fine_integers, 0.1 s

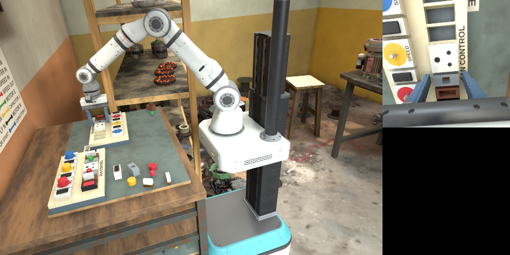R 610 -185 62, -1 0 -100, 100 -3 -1, 59. Base. Camera 485 962 566, -23 -85 -47, -95 30 -7
61010,-18487,6183,-22481,-21891,53,5936,0,0,0

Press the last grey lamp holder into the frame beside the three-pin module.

60597,-16957,8412,-23011,-21329,53,6186,16,0,0
